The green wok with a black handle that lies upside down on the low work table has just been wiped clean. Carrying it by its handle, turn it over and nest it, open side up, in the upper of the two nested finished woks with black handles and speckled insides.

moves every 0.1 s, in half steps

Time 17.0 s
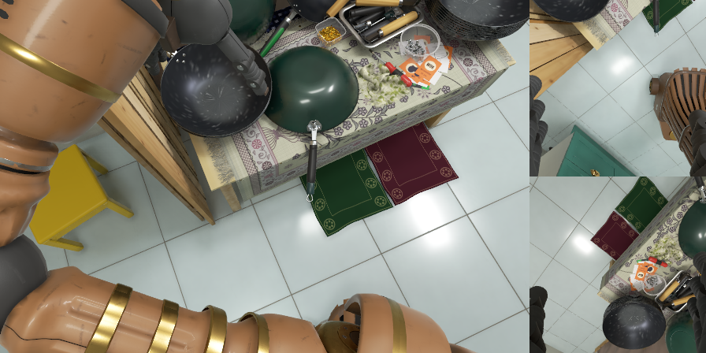C572 R617599348500600500407500536126t500425645i523574647m500574647r477574647e621569267 L475599323500600500593500464126t500576645i523426647m500426647r477426647e437571252

hold
hold
L500508503
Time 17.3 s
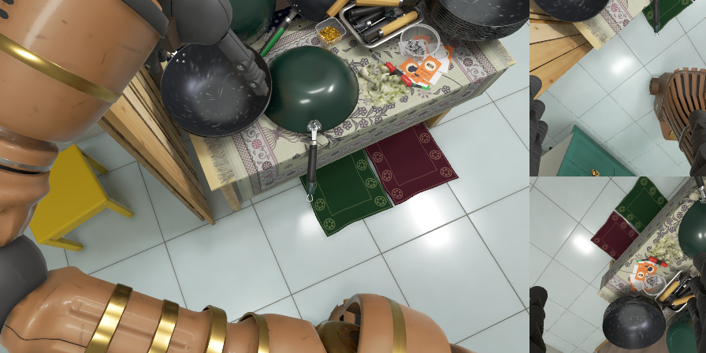C572 R617599348500600500407500536126t500425645i523574647m500574647r477574647e621569267 L475599323500600500593500464126t500576645i523426647m500426647r477426647e437571252

L502520507
L505534512499500501500
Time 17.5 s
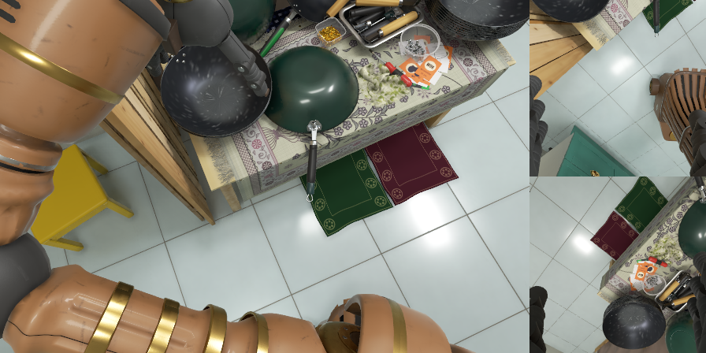C572 R617600348500600500407500536126t500425645i523574647m500574647r477574647e621570267 L475602323500600500593500464126t500576645i523426647m500426647r477426647e436573253

L508546515497502503500
L511558518
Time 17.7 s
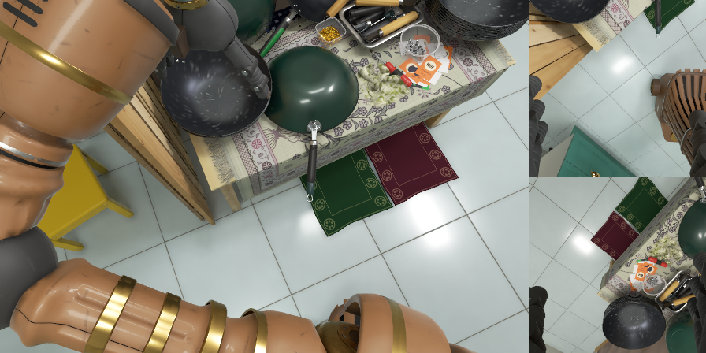C572 R617600348500600500407500536126t500425645i523574647m500574647r477574647e621570267 L476607325499600499593501463126t500576645i523426647m500426647r477426647e436576255

L514568520499500501500
L517578520497500500500
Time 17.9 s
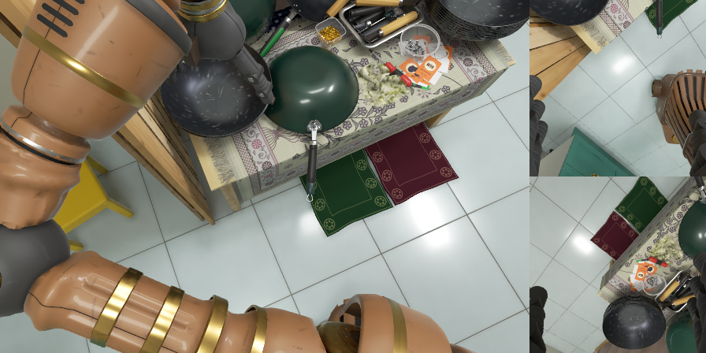C572 R617600348500600500407500536126t500425645i523574647m500574647r477574647e621570267 L477614327498600498593501463126t500576645i523426647m500426647r477426647e436581259

L521588519497502500500
L525594517
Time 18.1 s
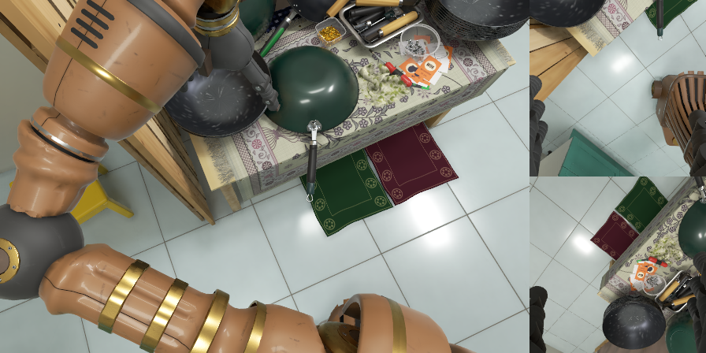C572 R617600348500600500407500536126t500425645i523574647m500574647r477574647e621570267 L479624330498600496593500463126t500576645i523426647m500426647r477426647e435588262

L531598514500502500500
L535602509e504580522
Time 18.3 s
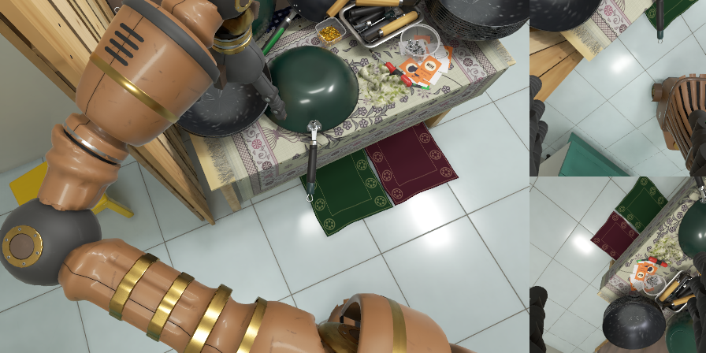C572 R617600348500600500407500536126t500425645i523574647m500574647r477574647e621570267 L483635331498600496592500462126t500576645i523426647m500426647r477426647e435596265

L538602502501500499500e507590519
Re498492496 L541600499503500497500e509590514
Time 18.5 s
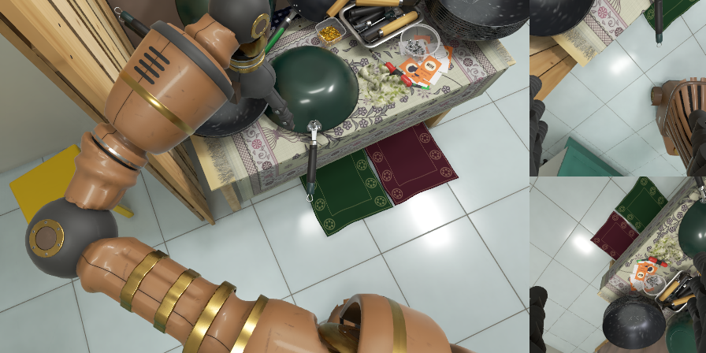C572 R617599348500600500407500536126t500425645i523574647m500574647r477574647e621571267 L487647332499600496592500462126t500576645i523426647m500426647r477426647e436607267

Re498488496 L544594496501500496500
L546588490503500494500
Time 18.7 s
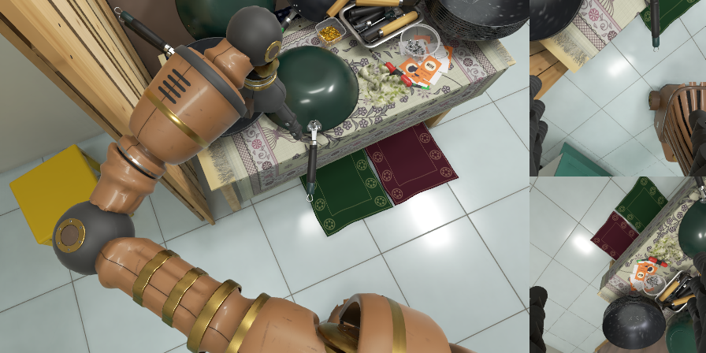C572 R617600348500600500407500536126t500425645i523574647m500574647r477574647e621570267 L492658331500600497592498462126t500576645i523426647m500426647r477426647e438618269

L546582487503498494500
L543574485503498494500
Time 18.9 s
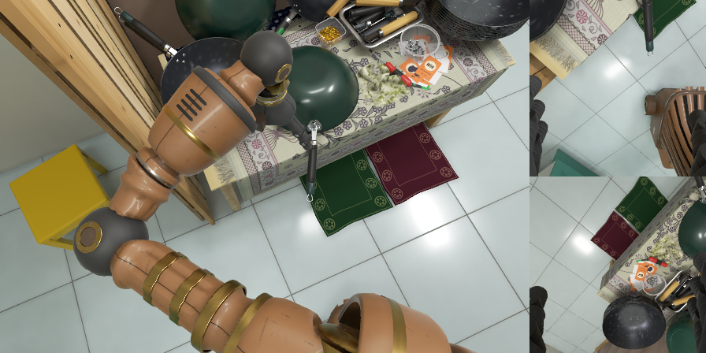C572 R617599348500600500407500536126t500425645i523574647m500574647r477574647e621569267 L495665330502600497592497462126t500576645i523426647m500426647r477426647e440626268

L542566483503498494500
L537556482503498494500
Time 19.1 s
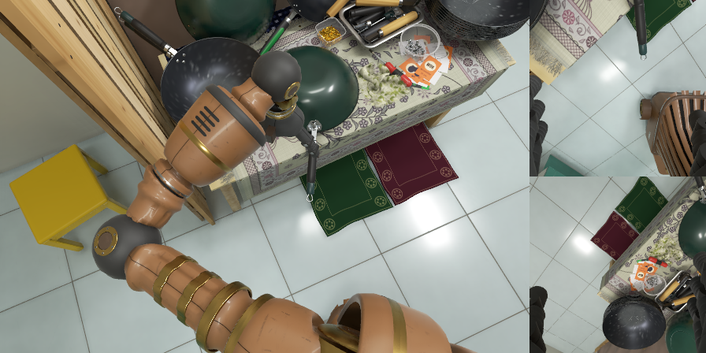C572 R617600348500600500407500536126t500425645i523574647m500574647r477574647e621569267 L501675328505600498593495463126t500576645i523426647m500426647r477426647e442634267

R500498497 L533546484504496496500
Re500500500 L528536487504496496500
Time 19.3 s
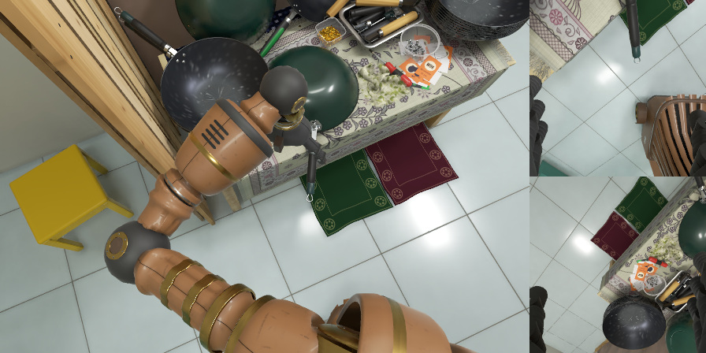C572 R617600348500600500407500536126t500425645i523574647m500574647r477574647e621568266 L505681326507600500593494464126t500576645i523426647m500426647r477426647e443640266

L522526490503498494500
L515518492
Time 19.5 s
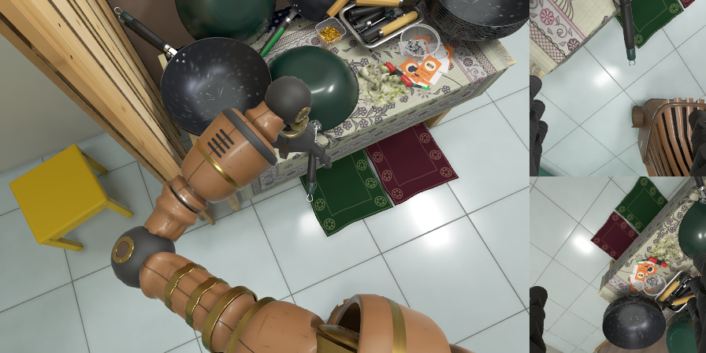C572 R617599347500600500407500536126t500425645i523574647m500574647r477574647e621569267 L508684325509600501593492465126t500576645i523426647m500426647r477426647e444643264

L508510494
L503504497
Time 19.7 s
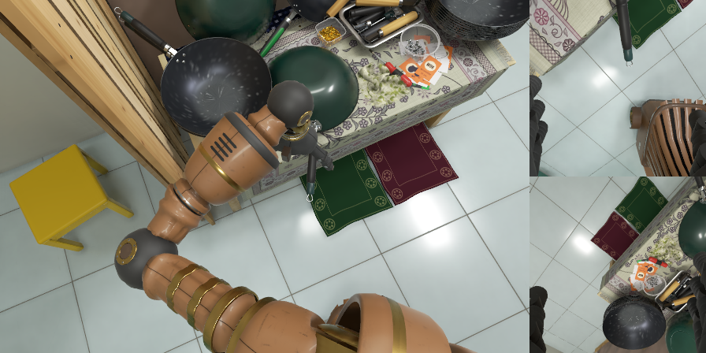C572 R617600348500600500407500536126t500425645i523574647m500574647r477574647e621569266 L509685325509600501593492465126t500576645i523426647m500426647r477426647e445644264

hold
hold
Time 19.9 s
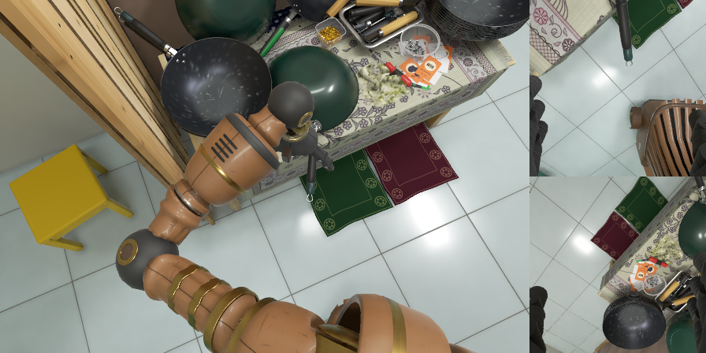C572 R617599347500600500407500536126t500425645i523574647m500574647r477574647e621569266 L509685324509600501593492465126t500576645i523426647m500426647r477426647e445645264

L504518504500498492500t500496500i500504500m500504500r500504500
L510540507499498483500t500488500i500512500m500512500r500512500
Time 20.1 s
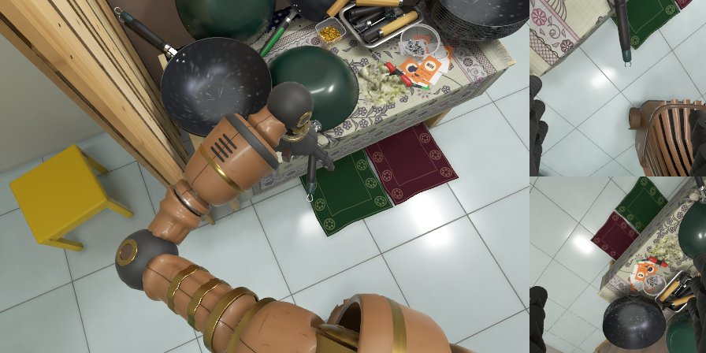C572 R617599348500600500407500536126t500425645i523574647m500574647r477574647e621569266 L509687325512599501593489466126t500575645i523427647m500427647r477427647e444644263

L512556508500498479500t500488500i500512500m500512500r500512500
L513564509501498474500t500490500i500511500m500511500r500511500
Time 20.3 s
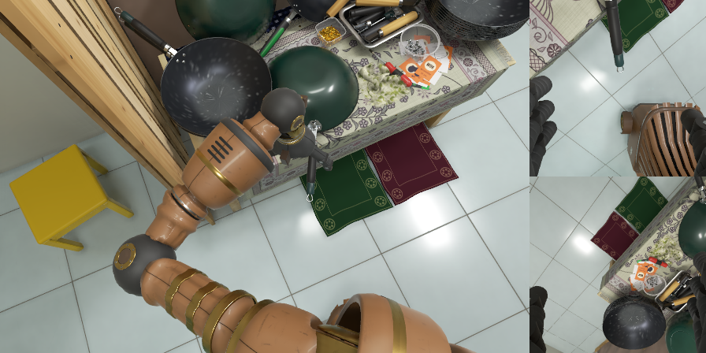C572 R617599348500600500407500536126t500425645i523574647m500574647r477574647e621569266 L511693326519598500592482466112t500566645i523437647m500437647r477437647e444645261

L512568505501496472500t500493500i500511500m500511500r500511500
L510568501503496470500t500494500i500511500m500511500r500511500
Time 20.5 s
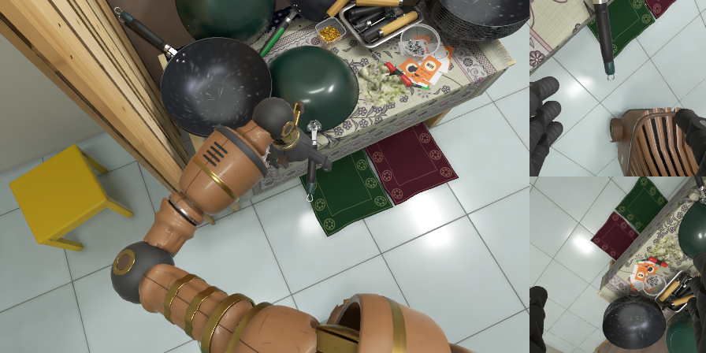C572 R617599348500600500407500536126t500425645i523574647m500574647r477574647e621569266 L512701326530595501590472467102t500562646i523442647m500442647r477442647e443646258

L505564497504496471500t500494500i500511500m500511500r500511500
L504560493504494474500t500493500i500511500m500511500r500511500
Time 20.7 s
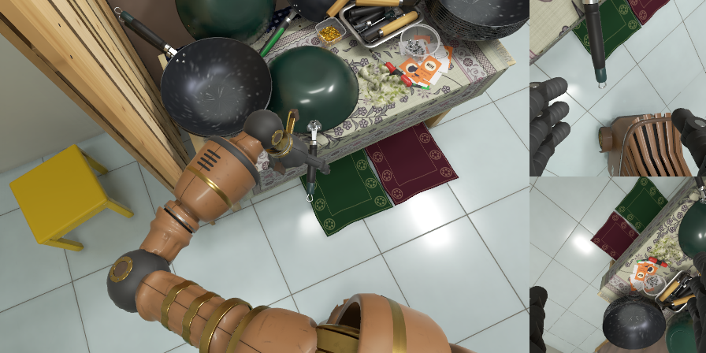C572 R617599348500600500407500536126t500425645i523574647m500574647r477574647e621569266 L513708326540592502587462468092t500559646i523449647m500449647r477449647e442646255

L502554489504494477500t500492499i500511500m500511500r500511500
L501546484506494478500t500491499i500504500m500504500r500504500
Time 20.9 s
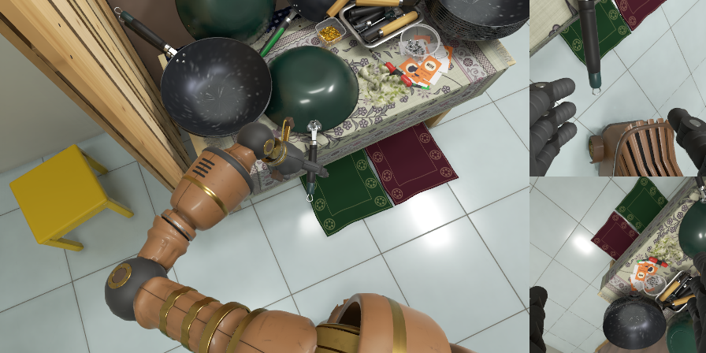C572 R617599347500600500407500536126t500425645i523574647m500574647r477574647e621569266 L514714325548587504584455470081t500555646i523456647m500456647r477456647e441647251

R500498500 L493536481506494481500t500490500i500505500m500505500r500505500
R500500500 L489526479503494484500t500490500
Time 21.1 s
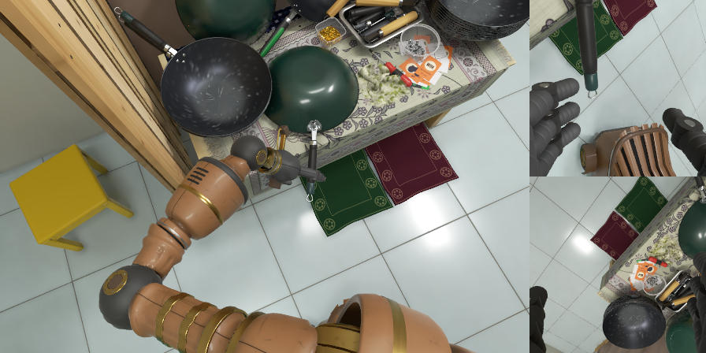C572 R617599347500600500407500536126t500425645i523574647m500574647r477574647e621570267 L514718323555583507581450470074t500550645i523458647m500458647r477458647e439645249

R500500500 L491514486502494491500t500499500i500502500m500502500r500502500
Lt500489499i500508499m500508499r500508499
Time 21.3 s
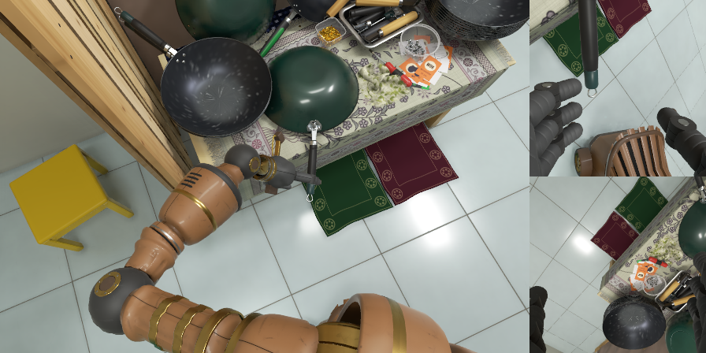C572 R617599348500600500407500536126t500425645i523574647m500574647r477574647e621570267 L513720322557581509580447472068t500546645i523460647m500460647r477460647e437642248

L501498499500500500500t500496500i500501500m500501500r500501500
Re498490496 L503498500t500496500
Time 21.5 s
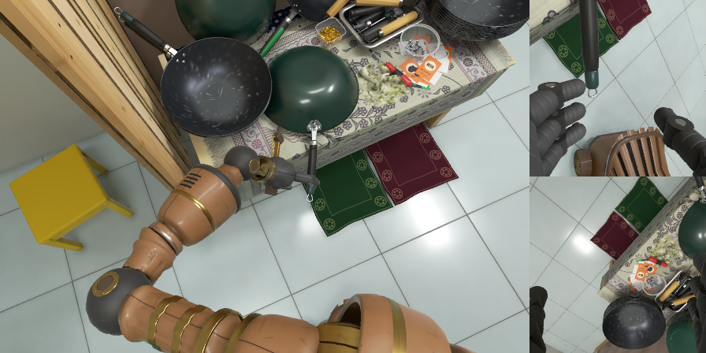C572 R617599348500600500407500536126t500425645i523574647m500574647r477574647e621570267 L513720321557581510580447472060t500541645i523464646m500464646r477464646e437642248

hold
hold
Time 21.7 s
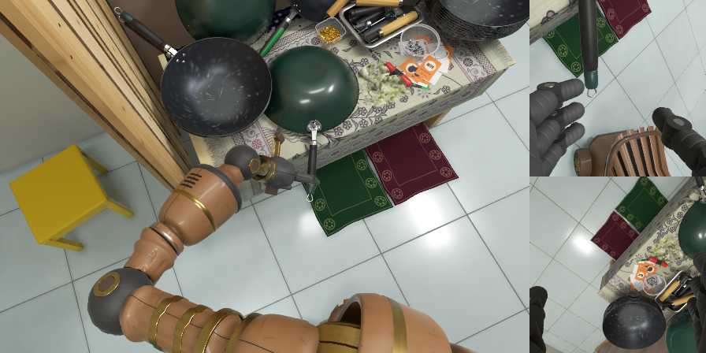C572 R617599348500600500407500536126t500425645i523574647m500574647r477574647e621569267 L513720322557581509580447472062t500541645i523462647m500462647r477462647e438642248

L500500500
R501508499e500508500 L500508500e500508500
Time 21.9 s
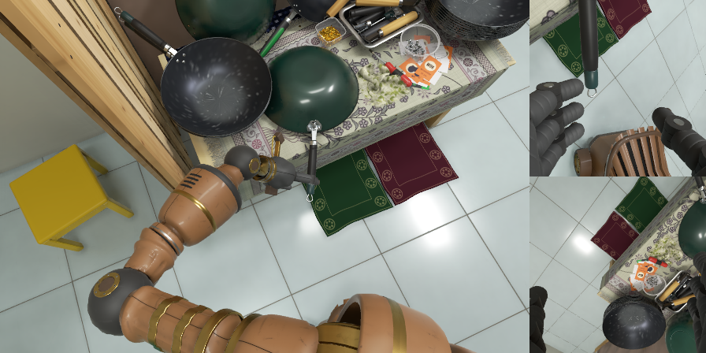C572 R617599348500600500407500536126t500425645i523574647m500574647r477574647e621569267 L513720322557581509580447472062t500541645i523461647m500461647r477461647e438642248

R500522500e500524500 L500522500e500522500
R500536500e499532499 L500534500e500536500
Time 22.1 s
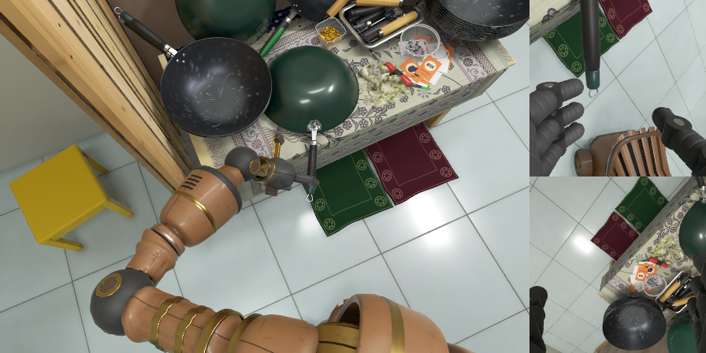C572 R617602348500600500407500536126t500425645i523574647m500574647r477574647e621571267 L513723321557581509580447472062t500541645i523461647m500461647r477461647e438645247

R500546500e495518490 L500546500e504550496
R500548500e497522492 L500550500e505556494
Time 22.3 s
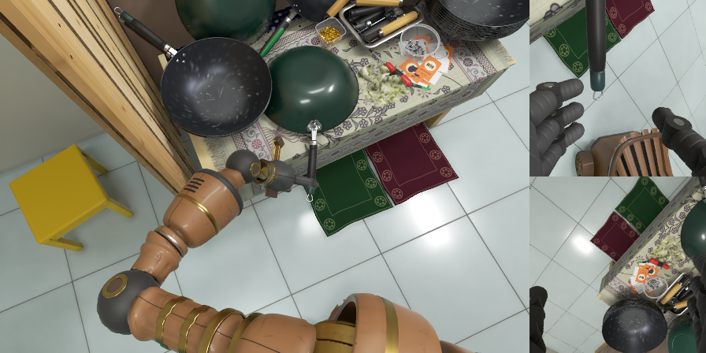C572 R617606348500600500407500536126t500425645i523574647m500574647r477574647e621574266 L513726322557581509580447472062t500541645i523461647m500461647r477461647e438650247

R500544497e500536497 L500544500e504550496
R500542497e500542500 L500542500e501544499
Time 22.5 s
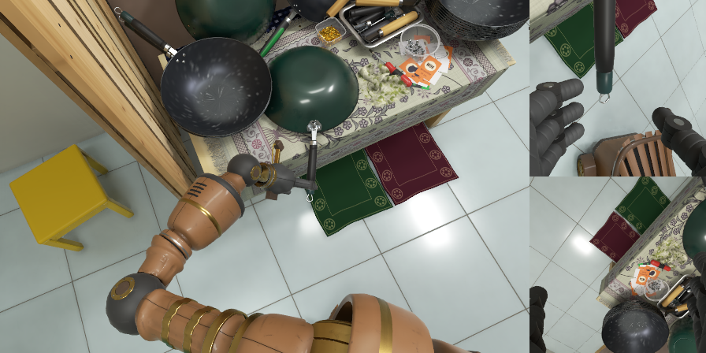C572 R617612348500600500407500536126t500425645i523574647m500574647r477574647e621578265 L513733322558581510580447472062t500541645i523461647m500461647r477461647e439656246

R500542500e500542500 L500542500e500542500
R500540500e500542500 L501540499e500540500
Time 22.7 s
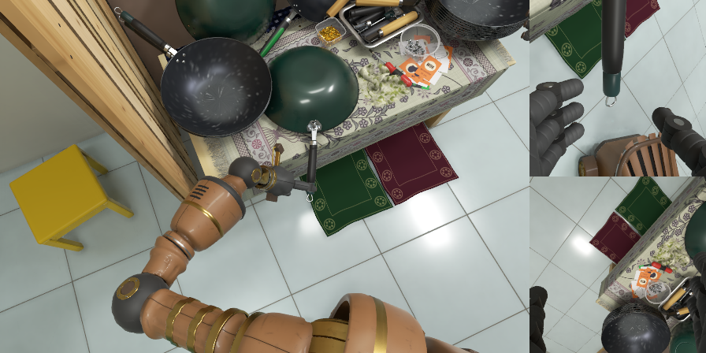C572 R617617348500600500407500536126t500425645i523574647m500574647r477574647e621582265 L513738322557581509580447472062t500541645i523461647m500461647r477461647e439661247

R500540497e500542500 L501540499e500540500
R500538497e500542500 L500538500e497536503
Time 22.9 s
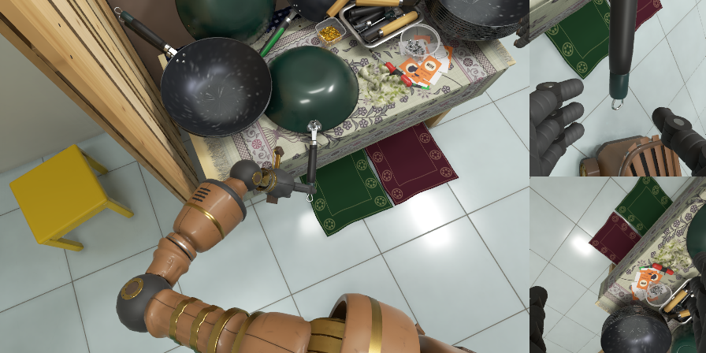C572 R617622348500600500407500536126t500425645i523574647m500574647r477574647e621587265 L513743322557581509580447472062t500541645i523461647m500461647r477461647e439666246

R500530500e505562510 L500530500e492522509
R500516500e505550510 L499514499e493508507
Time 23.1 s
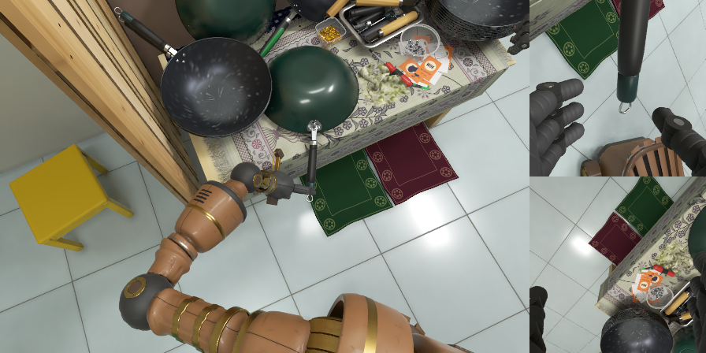C572 R617625348500600500407500536126t500425645i523574647m500574647r477574647e621594266 L513746322558581510580447472062t500541645i523461647m500461647r477461647e438669247

Re502518504
hold
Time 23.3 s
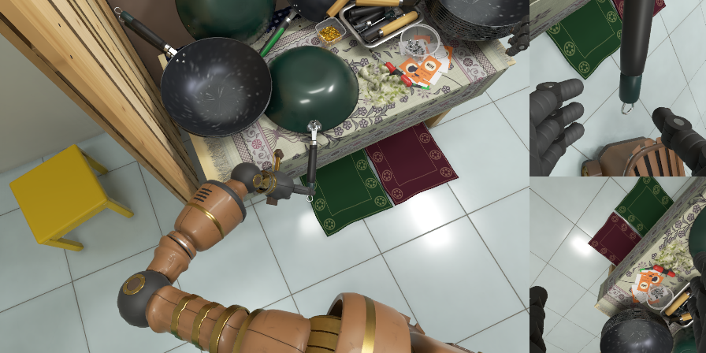C572 R617626348500600500407500536126t500425645i523574647m500574647r477574647e621596267 L513747322557581509580447472062t500541645i523461647m500461647r477461647e437668248

hold
L500502500
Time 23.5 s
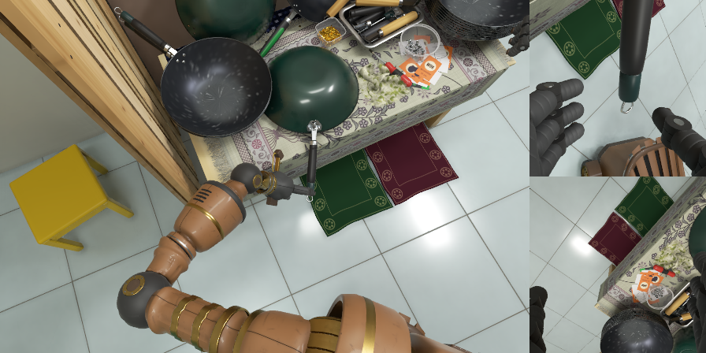C572 R617626347500600500407500536126t500425645i523574647m500574647r477574647e621596267 L513747321557581509580447472062t500541645i523461647m500461647r477461647e437668248

hold
L512508508501498499500
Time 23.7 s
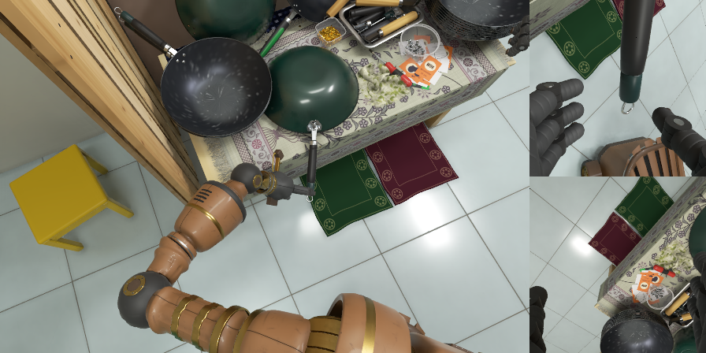C572 R617626348500600500407500536126t500425645i523574647m500574647r477574647e621596267 L513747322557581509580447472062t500541645i523461647m500461647r477461647e437669248

L528518520505496497500
L540530527508496497500
